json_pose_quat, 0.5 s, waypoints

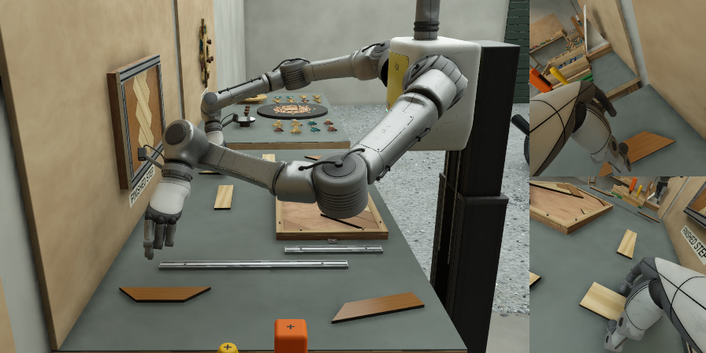R 644 -341 9, -21 1 -98, 4 100 0, 33, tips 14 17 124, 16 85 126, 7 47 80, -11 43 71. L 712 484 112, 21 0 -98, -1 -100 0, 32, tips 14 -17 124, 16 -85 125, 7 -47 80, -11 -43 71. Base. Camera 465 1402 579, 2 -95 -32, -100 -1 -2
{"right": {"position": [0.644, -0.341, 0.009], "rotation": [0.107, -0.021, -0.994, -0.003], "gripper": 0.033, "thumb": [0.014, 0.017, 0.124], "index": [0.016, 0.085, 0.126], "middle": [0.007, 0.047, 0.080], "ring": [-0.011, 0.043, 0.071]}, "left": {"position": [0.712, 0.484, 0.112], "rotation": [0.001, 0.995, -0.004, 0.104], "gripper": 0.032, "thumb": [0.014, -0.017, 0.124], "index": [0.016, -0.085, 0.125], "middle": [0.007, -0.047, 0.080], "ring": [-0.011, -0.043, 0.071]}, "base": [0.000, 0.000, 0.000]}

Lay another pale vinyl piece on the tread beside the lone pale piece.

{"right": {"gripper": 0.025, "thumb": [0.015, 0.021, 0.122], "index": [0.017, 0.077, 0.123], "middle": [0.007, 0.047, 0.079]}, "left": {"position": [0.711, 0.484, 0.112], "gripper": 0.033, "thumb": [0.014, -0.016, 0.124]}}
